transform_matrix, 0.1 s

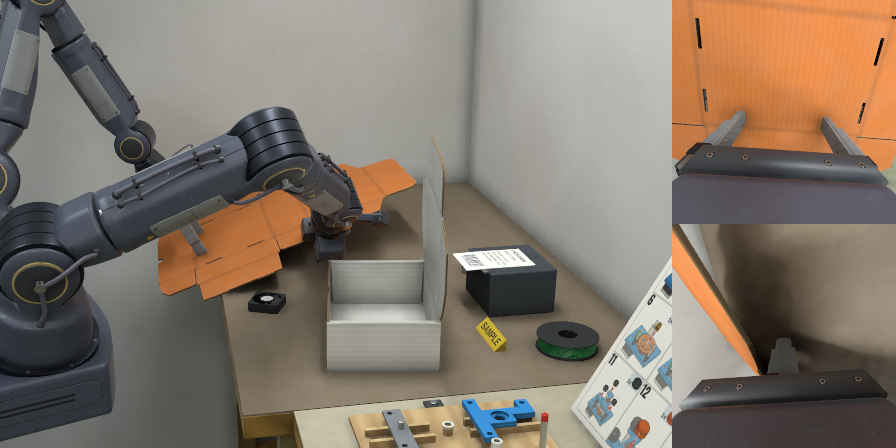R 607 21 870, 25 74 -63, -21 -59 -78, 0. L 437 207 857, 44 -15 -88, -32 -95 0, 110. Base. Camera -162 -1395 1459, 47 82 -32, 87 -49 0
right matrix: 0.946 -0.205 0.252 0.607 -0.325 -0.594 0.736 0.021 -0.001 -0.778 -0.628 0.870; gripper: 0.000
left matrix: 0.838 -0.319 0.443 0.437 -0.281 -0.948 -0.152 0.207 0.468 0.003 -0.884 0.857; gripper: 0.110
base: 0.000 0.000 0.000

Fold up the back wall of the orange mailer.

right matrix: 0.945 -0.204 0.255 0.607 -0.326 -0.593 0.736 0.023 0.000 -0.779 -0.627 0.870
left matrix: 0.823 -0.328 0.465 0.446 -0.286 -0.945 -0.161 0.205 0.492 0.000 -0.871 0.871
